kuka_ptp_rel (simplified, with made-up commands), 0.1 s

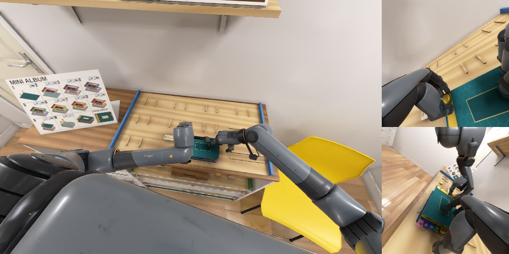R joints 26 39 -51 103 77 -53 -48, 456 -11 58, 0 15 -99, -1 99 15, 47, tips 17 3 123, 27 89 124, 6 44 75, -13 40 67. L joints 11 43 -57 117 -6 -81 88, 458 151 69, 0 0 -100, -93 -36 0, 24, tips 16 -27 123, 25 -67 125, 6 -66 125, -13 -40 67. Torso joints 822. Base. Head 19 56. Camera 116 23 704, 53 18 -83, 32 -95 0

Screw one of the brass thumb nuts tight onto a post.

R: PTP_REL {A1 0.06, A2 -0.15, A3 -0.09, A4 -0.13, A5 -0.11, A6 0.03, A7 0.06}
R: GRIP(44.5)
L: PTP_REL {A1 -0.04, A2 0.41, A3 0.08, A4 0.10, A5 0.26, A6 0.72, A7 -0.42}
L: GRIP(15.3)
L: SET_thumb({thumb_x 0.0, thumb_y -2.1, thumb_z 0.0})
L: SET_index({index_x -0.4, index_y 3.0, index_z 0.0})
L: SET_middle({middle_x 0.0, middle_y 2.5, middle_z 0.0})
